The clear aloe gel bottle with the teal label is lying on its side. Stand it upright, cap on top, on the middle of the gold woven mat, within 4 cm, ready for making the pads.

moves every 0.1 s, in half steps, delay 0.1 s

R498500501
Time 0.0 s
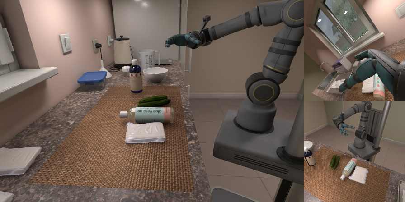C524 R528515406493505400400499507081t513490603i518589604m503590605e617495406

R497502500501498502500t500505501i500495501m500495500
R494506499504496505500
R486514498509490508500i500494501m500495500
R478524494513484515500t500504500i500496500m500495500
R471534491520478520500t500507501i500496501m500498500
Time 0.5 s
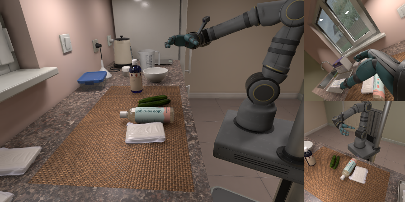C524 R526517405496508400400496503076t513495604i518583606m503584605e614495408

R467538489523474525500t500520501i500488501m500494500
R466540491526472528500t500505501i500498500m500498500
R466540488526470528500t500496499i500503499m500499500
R466540488526470528500
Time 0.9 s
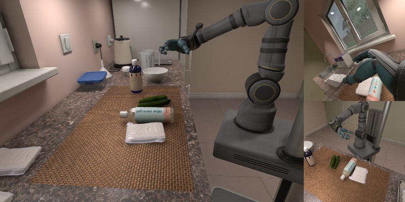C524 R521523404510522403403482486059t513506606i518576606m503580605e601494413

R469540488526470528500
R470538487526472528500
R472538489525472527500
R472536489525472527500
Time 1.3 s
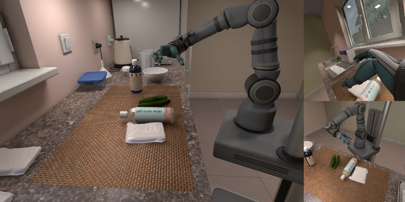C524 R516531401521540411411470466070t513498604i518581605m503581605e590496415

R473536490526472528500
R474536489526472528500
R476534488526472528500
R478534487526470528500
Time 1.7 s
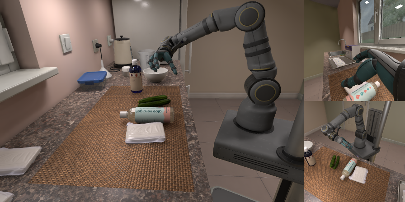C524 R512538400528557422424463446070t513498604i518581605m503581605e582498417

R479534488526470528500
R480534490526470528500
R480532490526472528500
R481532491526472528500
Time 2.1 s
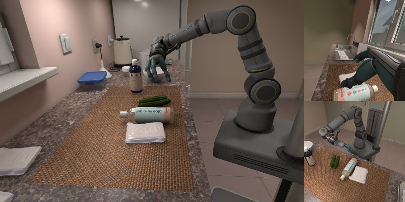C524 R508545398529572438442462428070t513498604i518581605m503581605e576501417

R483532490527472527500
R484532489527472527500
R486530491526472528500
R486530491526472528500
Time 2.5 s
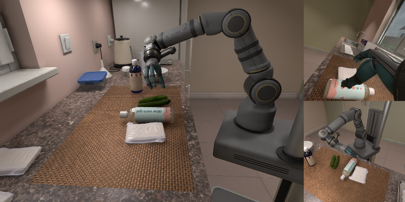C524 R505551397526586455461467414070t513498604i518581605m503581605e572502416

R488530491526470528500
R488528491525472527500
R490526493523474525500
R492520496520478520500
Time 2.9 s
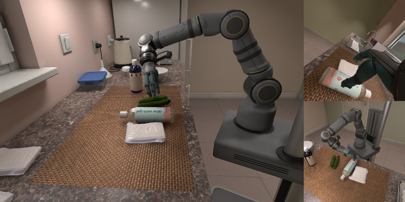C524 R503556395517595472481476405070t513498604i518581605m503581605e570503414

R496516498513484515500
R499508498509490508500
R500504500504496505500
hold
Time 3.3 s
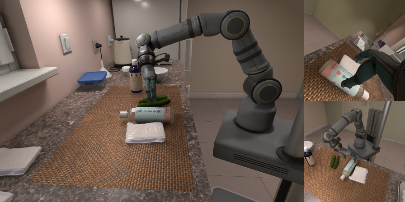C524 R502559395511598482492483402070t513498604i518581605m503581605e570503413

hold
hold
hold
R500498503
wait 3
R500506503
R497518502
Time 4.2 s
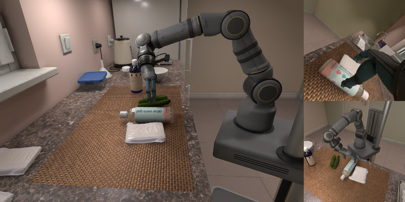C524 R502559395511598482492483402070t513498604i518581605m503581605e570503413

R491536502
R487550500
R484558499
R486560498t500504500i500497500m500497500
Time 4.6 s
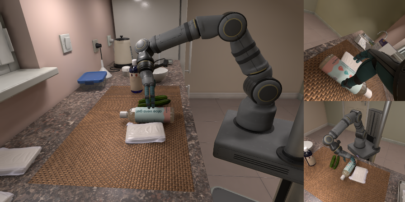C524 R500567395511598482493483402070t513498604i518581605m503581605e567505414

R489554498t500506500i500495500m500495500
R493544498t500506500i500495500m500495500
R497530500t500506500i500495500m500495500
R500520500t500506500i500495500m500495500
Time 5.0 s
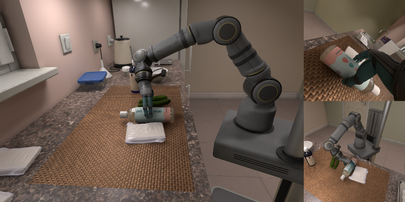C524 R498575394511598482492483402057t513505604i518575605m504575605e564507414

Rt500506500i500495500m500495500
R501504502t500505500i500495500m500495500
Rt500501500i500499500m500499500
Rt500509500i500494500m500497500
R501500502t501518498i500489499m500494499
Rt502524496i500484499m500492499
Rm500491499
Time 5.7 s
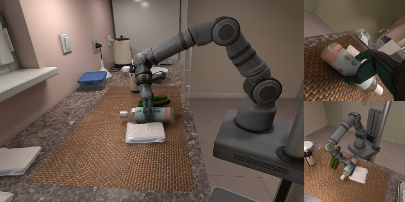C524 R498576394511598482492483402048t513511604i518571605m504572605e564508414

Rt502524495i499483498m500490498
Rt502523496
hold
hold
R501494502502504503500
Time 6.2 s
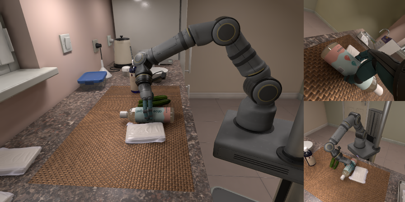C524 R498576394511598482492483402048t513510605i517571605m503571605e564508414

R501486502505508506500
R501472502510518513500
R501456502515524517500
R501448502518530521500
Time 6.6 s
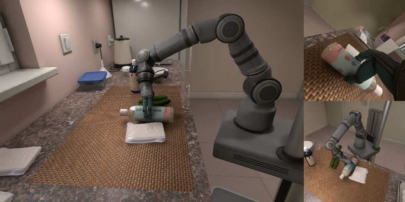C524 R498573394504599486485487402048t513510605i517571605m503571605e569504413

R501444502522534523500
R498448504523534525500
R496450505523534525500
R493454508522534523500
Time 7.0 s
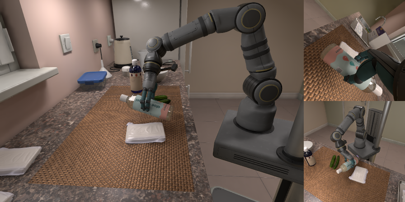C524 R497564395487599503465498407048t513510605i517571605m503571605e583497410

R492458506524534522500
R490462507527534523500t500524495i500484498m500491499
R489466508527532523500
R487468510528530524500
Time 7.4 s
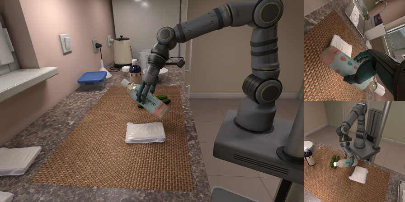C524 R495558397477596519448505415048t513510605i518570605m503571605e593495409

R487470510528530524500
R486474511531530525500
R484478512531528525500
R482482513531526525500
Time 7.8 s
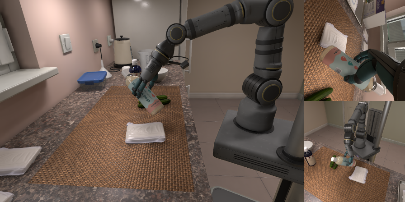C524 R492554399470586540433511426048t513510605i518570605m503571605e598494409

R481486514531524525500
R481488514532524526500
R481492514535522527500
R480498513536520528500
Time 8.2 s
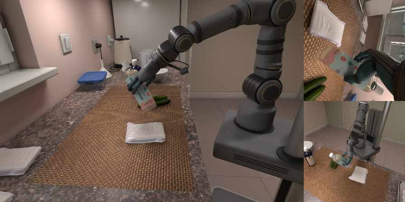C524 R489552402465572560422513439048t513510605i518570605m503571605e599494408

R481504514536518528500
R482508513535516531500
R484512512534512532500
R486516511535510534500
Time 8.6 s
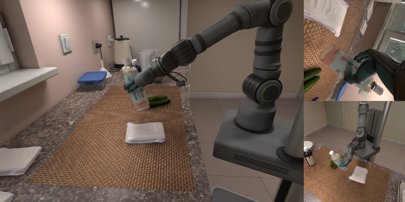C524 R486553405462551577414511450048t513510605i518570605m503571605e594495406

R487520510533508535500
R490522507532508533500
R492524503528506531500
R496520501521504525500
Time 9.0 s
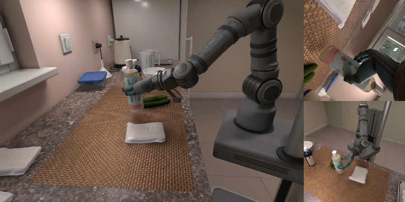C524 R484557406458528587410503456048t513510605i518570605m503571605e586496404

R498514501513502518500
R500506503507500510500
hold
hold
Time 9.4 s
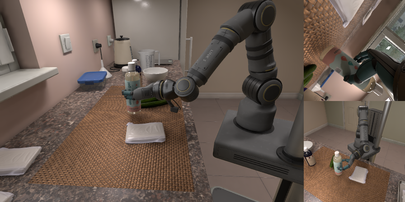C524 R483558406457519588410499456048t513510605i518570605m503571605e582498403

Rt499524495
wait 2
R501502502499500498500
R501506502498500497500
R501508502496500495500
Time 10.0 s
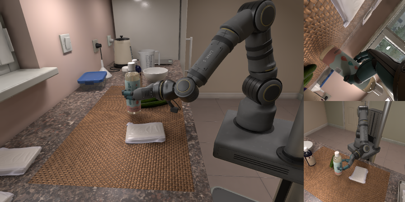C524 R483559406457520588410499456048t513510605i518570605m503571605e582498403

R500506503496500495500
R500508503
R501510502e498502491
R501512502
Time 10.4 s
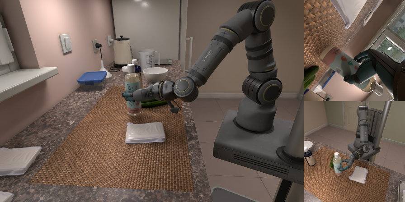C524 R483561406458522588410500456048t513510605i518570605m503571605e582498403

R501512502
R502512503
R501496502
hold
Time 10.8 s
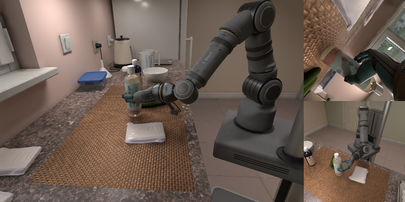C524 R483562406457522588410500456048t511511604i517571605m503571605e581498402

R500496503
hold
hold
hold
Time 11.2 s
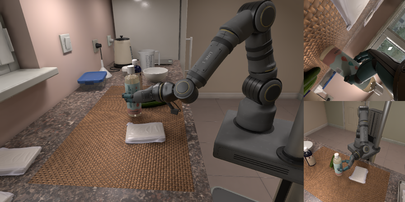C524 R483561406457522588410500456048t512510604i517570605m503571605e582498402

R501500502t500517497i500489499m501493499
R501502502t500505500i500497500m500498500
R501500502t500499500i500501500m500501500
Rt500499500i500501500m500502500
R503498500t500499500i500502500m500502500
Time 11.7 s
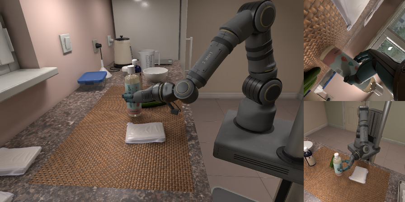C524 R483561406458522588410500456053t512508604i517573605m503573605e582498402

R503496498t500499500i500502500m500502500
R508492487t500493500i500506500m500505500
R512488476t500488500i500511500m500510500
R520482460t500485499i500513499m500514500
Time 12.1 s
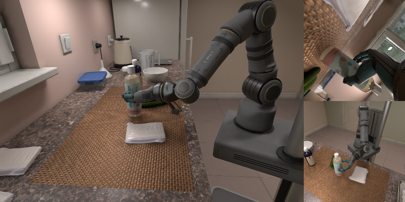C524 R484561404458522588410501456064t512502605i517579605m503578606e582498402

R528476447t501487499i500510499
R533470433
R537468428
R533470433
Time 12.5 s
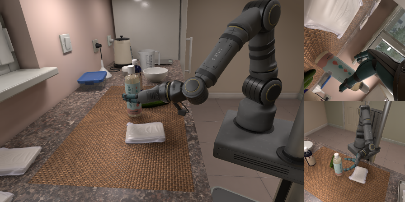C524 R490556394457522588410500456081t513489603i518589604m503589606e585497401

R528474444
R520482460
R514488475
R508492487
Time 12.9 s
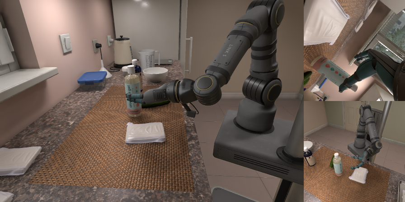C524 R494552385458522588410500456081t513489603i518589604m503589606e587497400

hold
hold
R500500503
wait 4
R498500504
hold
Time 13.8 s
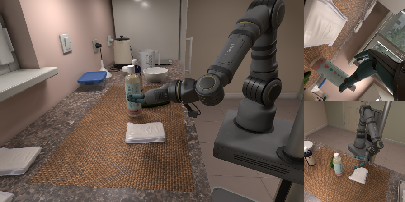C524 R494552384458522588410500456081t513489603i518589604m503589606e587497399

hold
hold
hold
hold
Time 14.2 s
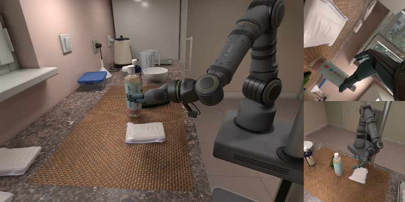C524 R494552384458522588410500456081t513489603i518589604m503589606e587497399

hold
hold
hold
hold
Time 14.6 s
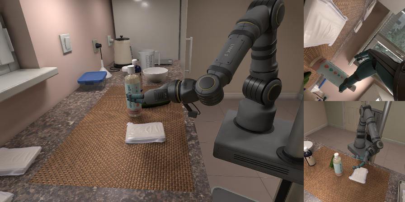C524 R494552384458522588410500456081t513489603i518589604m503589606e587497399

done
